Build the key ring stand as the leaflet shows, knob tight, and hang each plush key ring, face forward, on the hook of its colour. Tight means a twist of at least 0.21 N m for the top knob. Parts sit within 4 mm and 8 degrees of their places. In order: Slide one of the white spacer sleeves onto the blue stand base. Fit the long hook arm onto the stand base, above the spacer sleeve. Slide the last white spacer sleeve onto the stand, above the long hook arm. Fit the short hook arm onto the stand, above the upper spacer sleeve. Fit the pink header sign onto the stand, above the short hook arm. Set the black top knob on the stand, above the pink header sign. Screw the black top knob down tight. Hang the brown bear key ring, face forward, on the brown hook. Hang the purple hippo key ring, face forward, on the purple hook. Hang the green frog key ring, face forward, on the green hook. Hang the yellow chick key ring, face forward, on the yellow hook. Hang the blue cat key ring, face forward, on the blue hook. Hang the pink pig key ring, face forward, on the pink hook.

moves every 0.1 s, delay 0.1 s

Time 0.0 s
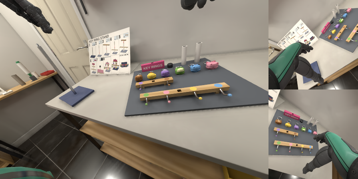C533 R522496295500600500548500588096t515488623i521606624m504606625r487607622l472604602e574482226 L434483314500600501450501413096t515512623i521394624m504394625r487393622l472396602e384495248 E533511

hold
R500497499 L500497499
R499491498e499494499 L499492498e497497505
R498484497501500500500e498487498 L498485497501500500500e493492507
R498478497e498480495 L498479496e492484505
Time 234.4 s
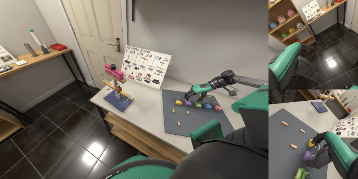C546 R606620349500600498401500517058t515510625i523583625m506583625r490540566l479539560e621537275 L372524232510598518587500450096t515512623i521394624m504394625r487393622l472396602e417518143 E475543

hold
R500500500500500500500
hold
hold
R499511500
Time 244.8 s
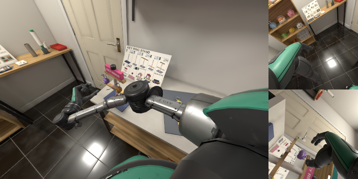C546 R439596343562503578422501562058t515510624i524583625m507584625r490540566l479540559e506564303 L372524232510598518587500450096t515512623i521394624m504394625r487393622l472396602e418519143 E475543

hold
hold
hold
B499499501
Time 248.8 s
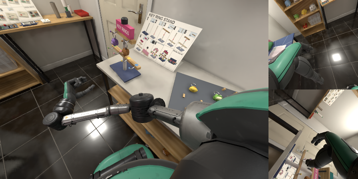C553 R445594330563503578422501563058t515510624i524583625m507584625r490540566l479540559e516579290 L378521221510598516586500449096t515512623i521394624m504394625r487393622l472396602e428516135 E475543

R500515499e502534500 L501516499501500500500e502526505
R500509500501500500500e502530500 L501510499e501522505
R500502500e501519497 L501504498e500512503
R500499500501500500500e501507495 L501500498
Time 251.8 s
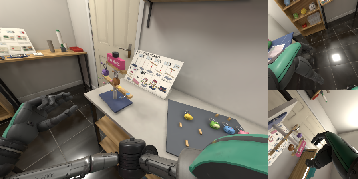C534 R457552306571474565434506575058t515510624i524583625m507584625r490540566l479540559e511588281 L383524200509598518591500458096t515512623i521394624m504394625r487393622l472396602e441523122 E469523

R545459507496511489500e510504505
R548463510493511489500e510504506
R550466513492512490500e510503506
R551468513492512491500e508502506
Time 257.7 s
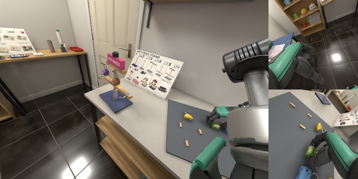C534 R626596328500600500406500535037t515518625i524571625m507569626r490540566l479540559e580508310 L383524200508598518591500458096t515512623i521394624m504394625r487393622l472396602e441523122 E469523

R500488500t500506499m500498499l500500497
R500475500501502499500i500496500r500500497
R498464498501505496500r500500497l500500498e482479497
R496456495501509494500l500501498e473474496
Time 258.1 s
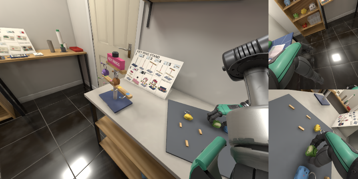C534 R626590328500600501407500536034t515521624i524571625m507570625r490540563l479540556e578506310 L383524200508598518591500458096t515512623i521394624m504394625r487393622l472396602e441523122 E469523

R494447493501514491500r500501498e462471495
R492442492501518488500t501506499i499496499m500496499l500501498e453472493
R491439492501519487500t501507499r500501498e448476492
R490439493501520486500l500500498e448484491
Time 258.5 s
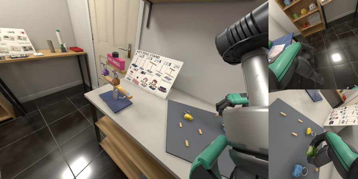C534 R623565325517599501419513557033t515522624i524570625m507569625r490541560l478541554e557491307 L383524200508598518591500458096t515512623i521394624m504394625r487393622l472396602e441523122 E469523

R488440496501520485500r499501498e445490491
R484442498501519484500t500507499e442499491
R478443503501518482500e439509492 L500499500
R472446507501518481500e440531502
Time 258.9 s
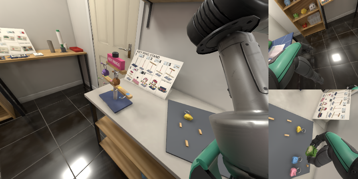C534 R618539323539592496443528578032t515522624i523569625m507568625r490542558l478541552e531491303 L383524200508598518591500458096t515512623i521394624m504394625r487393622l472396602e441523122 E469523

R466449513502517479500e447555513
R462454518502515478500e458569518
R458460523501513478500e473573516
R455464524501511478500e488571514
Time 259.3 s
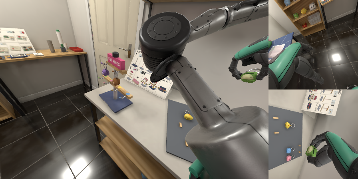C534 R604517328563576486475537589031t515523624i523569625m507568625r490542558l478541552e513517308 L383524200508598518591500458096t515512623i521394624m504394625r487393622l472396602e441523122 E469523

R453467524502509478500e500565512
R451471523504508479500i500496499m499497500e511557511
R448476523505506480500e513545508
R447479524505504481500e507531502
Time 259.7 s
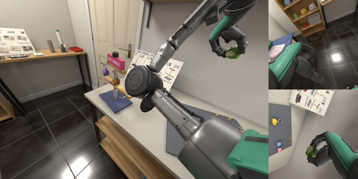C534 R583503338582554480499536593030t515523624i523569625m506568625r490542558l478541552e515541312 L383524200508598518591500458096t515512623i521394624m504394625r487393622l472396602e441523122 E469523

R446483523506501482500e501523498
R445485521507499483500e500517497
R445488520507498484500e501514498
R449491519507497486500e498510497
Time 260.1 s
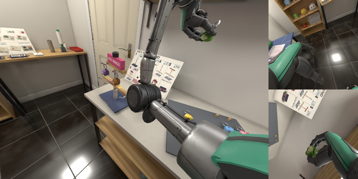C534 R559495347593532484508525597030t515523624i523568625m506568625r490542558l478541552e514550311 L383524200508598518591500458096t515512623i521394624m504394625r487393622l472396602e441523122 E469523

R468496512504498492500
hold
hold
hold
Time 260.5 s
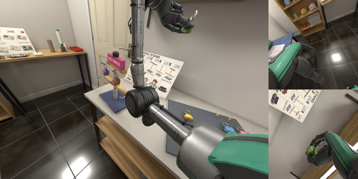C534 R547493351596523488507519598030t515523624i523568625m506568625r490542558l478541552e514551310 L383524200508598518591500458096t515512623i521394624m504394625r487393622l472396602e441523122 E469523

hold
hold
R475499507503497494500e500504499
R450498513506494490500e501505499
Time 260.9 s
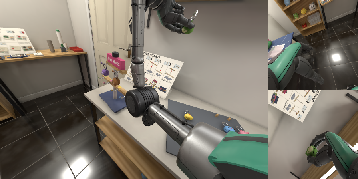C534 R547493352597523488507518598030t515523624i523568625m506568625r490542558l478541552e513551310 L383524200508598518591500458096t515512623i521394624m504394625r487393622l472396602e441523122 E469523

R438501514507492489500e498505497
R439504512507490490500e496504497
R440508510506488492500e496503497
R441511508505487493500e497501498
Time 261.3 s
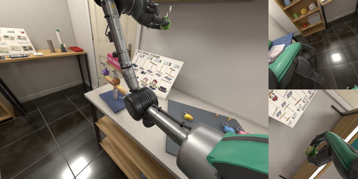C534 R521493358600508503496508600030t515523624i523568625m506568625r490542558l478541552e512553308 L383524200508598518591500458096t515512623i521394624m504394625r487393622l472396602e441523122 E469523

R441514506505486495500e498500498
R441519504505486496500e497500498
R443522501504486498500e496500497
R444526499502485499500e497499498
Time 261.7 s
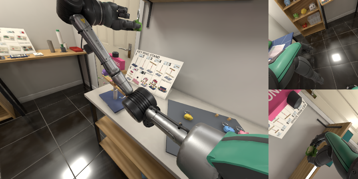C534 R498499360598500521479502598030t515523624i523568625m506568625r490542558l478541552e511553308 L383524200508598518591500458096t515512623i521394624m504394625r487393622l472396602e441523122 E469523

R446529496501484501500e497500498
R449532493501484502500e498500499
R452535491500484504500e498502498
R455538491499485505500e498503497
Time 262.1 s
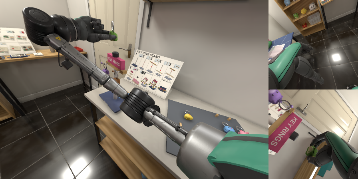C534 R474511359591499542458499591030t515523624i523568625m506568625r490542558l478541552e510553307 L383524200508598518591500458096t515512623i521394624m504394625r487393622l472396602e441523122 E469523

R459543494498486504500e498506497
R463547498498487504500e500509497
R469552505498489504500e501513497
R476554511498491503500e502514497
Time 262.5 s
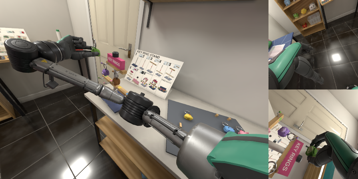C534 R454532357579505561439497579030t515523624i523568625m506568625r490542558l478541552e509557305 L383524200508598518591500458096t515512623i521394624m504394625r487393622l472396602e441523122 E469523

R482556517497493502500e503516495
R487556521498495501500e503512496
R492556524498497501500e502508498
R496554526e500505498
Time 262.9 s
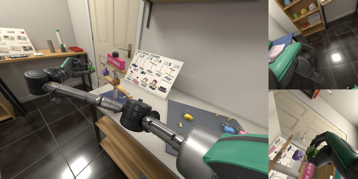C534 R446557365573508568432498574030t515523624i523568625m506568625r490542558l478541552e510562303 L383524200508598518591500458096t515512623i521394624m504394625r487393622l472396602e441523122 E469523

R499548525498499500500e497499499
R501540522498500500500e495493499
R502529517e494492499
R502519511499500500500e495495498
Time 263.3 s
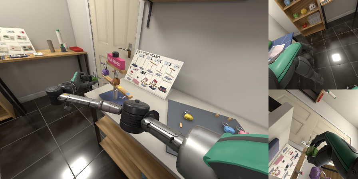C534 R446576375573510567432499574030t515523624i523568625m506568625r490542558l478541552e507560302 L383524200508598518591500458096t515512623i521394624m504394625r487393622l472396602e441523122 E469523

R501509506e498498499
hold
R500500500
Rt499506499m500497499
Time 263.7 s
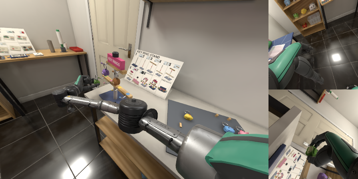C534 R446580377573510567432500574030t515523624i523568625m506568625r490542558l478541552e507560302 L383524200508598518591500458096t515512623i521394624m504394625r487393622l472396602e441523122 E469523

hold
hold
hold
R500500499
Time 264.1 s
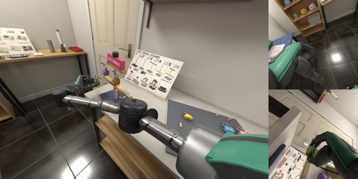C534 R446580377573510567432500574030t514523624i523568625m506568625r490542558l478541552e507560302 L383524200508598518591500458096t515512623i521394624m504394625r487393622l472396602e441523122 E469523

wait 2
R500499500
hold
R501500500501500499500
R502501499503499498500
R505502501504499497500
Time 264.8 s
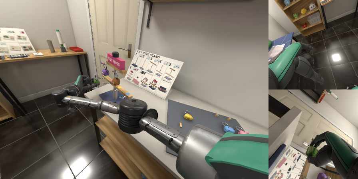C534 R446580377573508568432500573030t514523624i523568625m506568625r490542558l478541552e507560302 L383524200508598518591500458096t515512623i521394624m504394625r487393622l472396602e441523122 E469523

R509503505503500497500t501506499i500496499e508500506
R510504508
R509506507
R507508506
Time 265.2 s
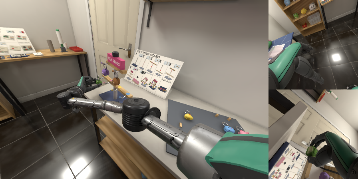C534 R450582379573504568432499573029t514523624i524568625m506567625r490542558l478541552e510561304 L383524200508598518591500458096t515512623i521394624m504394625r487393622l472396602e441523122 E469523

R506508505
R505508504
R505509504
R503507503
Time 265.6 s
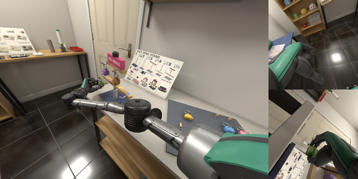C534 R452586381573504568432499573029t514523624i524568625m506567625r490542558l478541552e511562304 L383524200508598518591500458096t515512623i521394624m504394625r487393622l472396602e441523122 E469523

hold
R500501500
Rt502506499i499497500
hold
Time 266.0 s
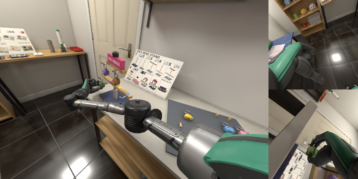C534 R452586382573504568432499573029t514523624i524567625m506567625r490542558l478541552e511563304 L383524200508598518591500458096t515512623i521394624m504394625r487393622l472396602e441523122 E469523

Rt501503500i500499500m500498500
Rt501500500i501500500m500499500
Rt500499500i501501500m500501500
Rt500499500i500502500m500502500
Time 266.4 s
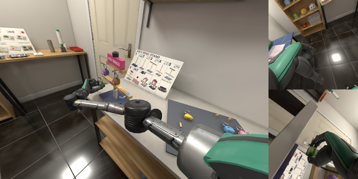C534 R452586382573504568432499573031t513522624i524568625m506568626r490542558l478541552e511563304 L383524200508598518591500458096t515512623i521394624m504394625r487393622l472396602e441523122 E469523

Rt500498500i500503500m500503500
Rt501498500i500503500m500503500
Rt501491500i500509500m500511499r500499502l501499502
Rt502489500i500512500m500513499r501497503l501498503
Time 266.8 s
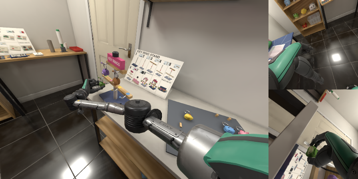C534 R452587382573504568432499573040t514518624i524572625m506573625r490542558l478540553e511563304 L383524200508598518591500458096t515512623i521394624m504394625r487393622l472396602e441523122 E469523

Rt501492500r500499506l501499505
Ri500506500m500505500
Rl500500503
Rr500500502l500500502
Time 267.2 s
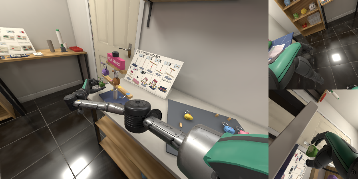C534 R452587382573504568432499573058t515510624i524583625m506584625r490541564l479539558e511563304 L383524200508598518591500458096t515512623i521394624m504394625r487393622l472396602e441523122 E469523

R496499496r500500502l500500502
R488499489500499500500
R481498481499496500500
R480496475496492500500r500500501
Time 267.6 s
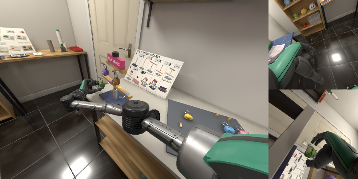C534 R449586378572504569431500572058t515510624i524583625m506584625r490541565l478539559e509563303 L383524200508598518591500458096t515512623i521394624m504394625r487393622l472396602e441523122 E469523

R479494472492486501500
R481493470490480501500
R481493468488476500500e530499518
R481492468487475500500e528497516
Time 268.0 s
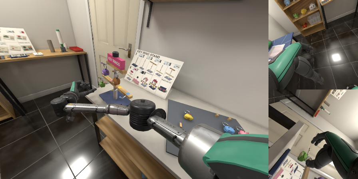C534 R438584365549516586413508549058t515510624i524583625m506584625r490541566l478539560e519564309 L383524200509598518591500458096t515512623i521394624m504394625r487393622l472396602e441523122 E469523

R481490469487476501500e524496513
R482490469487476501500
R484487470487475502500
R487483471487475503500
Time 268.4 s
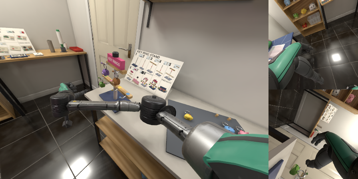C534 R429580352515533593401512512058t515510624i524583625m506584625r490541566l478539560e529562314 L383524200509598518591500458096t515512623i521394624m504394625r487393622l472396602e441523122 E469523

R494473473486477505500
R503462475485479508500
R514453481487484511500e535486511
R525448490488490513500e538486510
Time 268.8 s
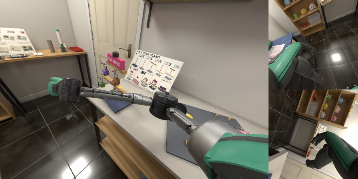C534 R429566341483550585402500480058t515510624i524583625m506584625r490541566l478539560e541558318 L383524200509598518591500458096t515512623i521394624m504394625r487393622l472396602e441523122 E469523

R535448495488495513500e541488507
R542453496487496512500e546489503
R549462495486496511500
R556474495484496508500
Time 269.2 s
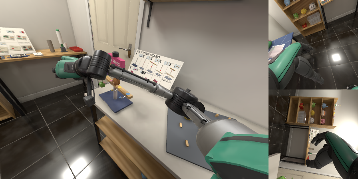C534 R445546338467560573406479475058t515510624i524583625m506584625r490541566l478539560e561553320 L383524200509598518591500458096t515512623i521394624m504394625r487393622l472396602e441523122 E469523

R560487494483496503500
R561497493482497498500
R560506493480499494500
R558513493480500490500
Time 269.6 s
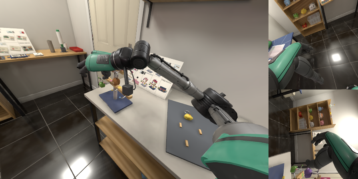C534 R471545334465577553406473477058t515510624i524583625m506584625r490541566l478539560e586548313 L383524200509598518591500458096t515512623i521394624m504394625r487393622l472396602e441523122 E469523

R556519494480501487500
R554523494480503485500
R552527494480504483500
R550530494480505481500
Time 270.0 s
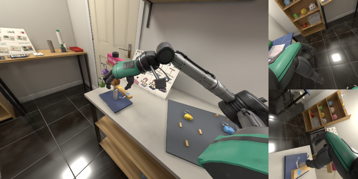C534 R495555331484594530402488486058t515510624i524583625m506584625r490541566l478539560e602542303 L383524200508598518591500458096t515512623i521394624m504394625r487393622l472396602e441523122 E469523

R551531495481506481500
R553530498482506483500
R555525501484507488500
R558521504487508492500
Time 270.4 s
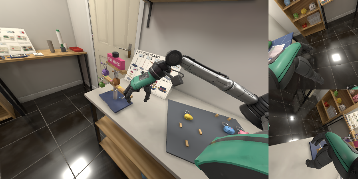C534 R518568329508600505401509494058t515510624i524583625m506584625r490541566l478539560e611535293 L383524200509598518591500458096t515512623i521394624m504394625r487393622l472396602e441523122 E469523

R560517506489509496500e522470460
R560514508491509499500e517474461
R560511510493509501500
R561510511493509502500
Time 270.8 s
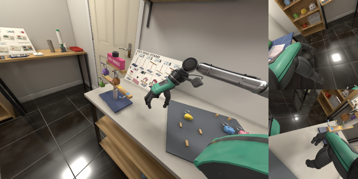C534 R544575331510599490401511506058t515510624i524583625m506584625r490541566l478539560e619523276 L383524200508598518591500458096t515512623i521394624m504394625r487393622l472396602e441523122 E469523

R561510511494509502500
R561509511495509503500
R561507512495509504500
R561506512495509505500
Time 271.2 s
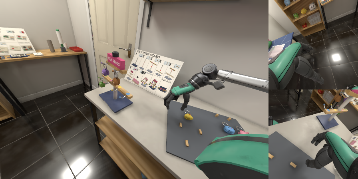C534 R570578336503598481402506519058t515510624i524583625m506584625r490541566l478539560e621519266 L383524200508598518591500458096t515512623i521394624m504394625r487393622l472396602e441523122 E469523

R557506511496509505500
R550506510497508504500
R540504508498506503500
R528502506498504502500
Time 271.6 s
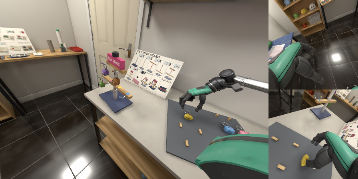C534 R590581340494597477404501529058t515510624i524583625m506584625r490541566l478539560e621520266 L383524200508598518591500458096t515512623i521394624m504394625r487393622l472396602e441523122 E469523

R516501504499502501500
R506501502
R501500500
hold
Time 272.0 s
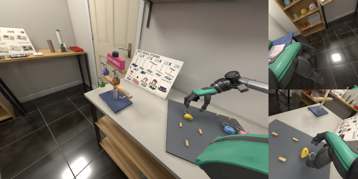C534 R596581342491597476405500532058t515510624i524583625m506584625r490541566l478539560e621521267 L383524200508598518591500458096t515512623i521394624m504394625r487393622l472396602e441523122 E469523

hold
R497510499500502499500
R494521498500503499500
R494525497
R495525496501501500500
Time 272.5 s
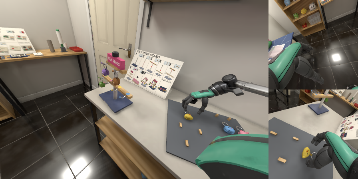C534 R594587341492597476406501534058t515510624i524583625m506584625r490541566l478539560e622521267 L383524200508598518591500458096t515512623i521394624m504394625r487393622l472396602e441523122 E469523

R497522497
R498517497500501500500
R499509498
hold
